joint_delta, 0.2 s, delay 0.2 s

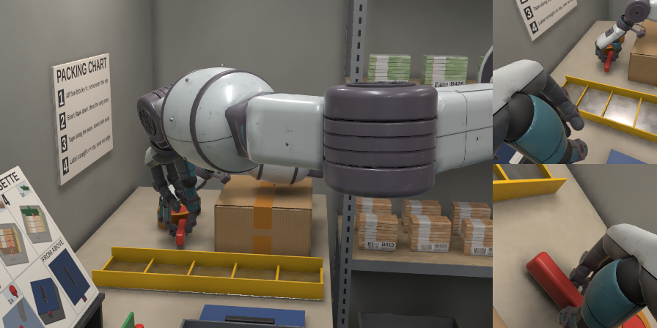R joints 62 23 -42 67 42 -62 -16, 893 -175 37, 8 -20 -98, 80 60 -6, 18, tips 24 35 154, 31 75 155, 6 70 154. L joints 111 71 -102 108 109 -47 4, 637 278 285, -19 -29 -94, -85 52 1, 14, tips 21 -41 153, 30 -75 154, 6 -75 154. Torso joints 542. Base. Camera 107 1297 660, 36 -90 -25, -93 -37 1

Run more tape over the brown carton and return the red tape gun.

R500500501498505501495504t500499499i500504500m500504500 L500500500500500500500501t500500500i500500500m500500500
